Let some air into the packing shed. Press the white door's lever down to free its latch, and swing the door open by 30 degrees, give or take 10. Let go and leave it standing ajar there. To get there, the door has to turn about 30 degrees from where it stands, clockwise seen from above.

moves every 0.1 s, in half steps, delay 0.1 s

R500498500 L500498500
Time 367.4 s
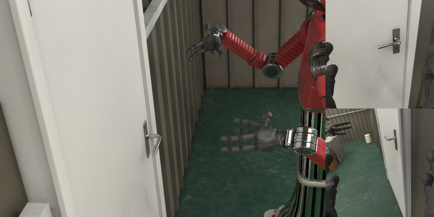C529 R525723770468507405407516533126t518426647i518574647m482574647r482426647e611766816 L535724600408507539540512591126t518574647i518426647m482426647r482574647e638773614

L495498503504498498500t500496500i500504500m500504500r500496500
L486498512509492492500t500493500i500508500m500508500r500492500
L475498521516488487500t500490500i500510500m500510500r500490500
L466498526521484484500t500490500i500510500m500510500r500490500
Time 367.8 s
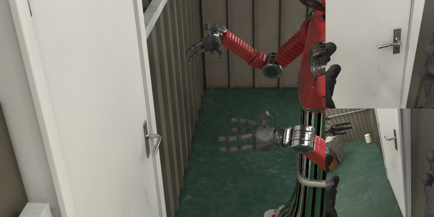C529 R525723770468507405407516533126t518426647i518574647m482574647r482426647e610765816 L532724602407509535536504593117t518567647i518434647m482434647r482566647e638773614

L461498530523480480500t500491500i500510500m500510500r500490500
L458498530525480479500t500494500i500510500m500510500r500490500
L458498530526480480500t500495500i500511500m500511500r500489500
L458500530526480480500t500494500i500511500m500511500r500489500
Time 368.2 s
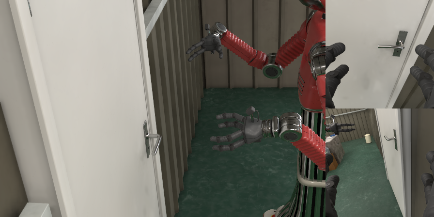C529 R525723770468507405407516533126t518426647i518574647m482574647r482426647e610765816 L523724608405518524521483596094t518557647i518447647m482447647r482553647e633772611

L459502529525480479500t500493500i500511500m500511500r500489500e450498495
L459502529525480479500t500492500i500511500m500511500r500489500
L457504527528480479500t500492500i500512500m500512500r500488500
L456504529528480479500t500492500i500512500m500512500r500488500
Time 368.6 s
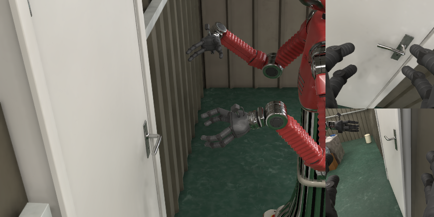C529 R525723770468507405407516533126t518426647i518574647m482574647r482426647e611765816 L515725613405528515505465594074t518548647i518458647m482458647r482542647e625772610

L457504527525482479500t500492500i500512500m500512500r500488500
R503496500 L459504526525482479500t500492500i500511500m500511500r500489500
L459508526525480479500t500491500i500505500m500505500r500495500
L457508527526480480500t500490500i500506500m500506500r500494500
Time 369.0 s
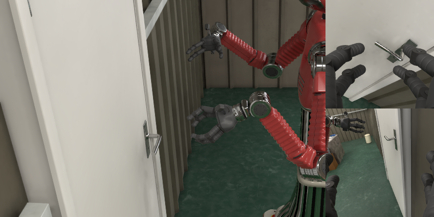C529 R525723770468507405407516533126t518426647i518574647m482574647r482426647e611765816 L505727618409540509485449585050t518538647i518472647m482472647r482528647e611769609

L459510526526482480500t500489500e432488517
L458512523525482479500t500498499i500503499m500503499r500497499e433488523
L457514522525480479500t500491498i500514496m500514496r500486496
L457514522525480479500t500497500i500501500m500501500r500499500
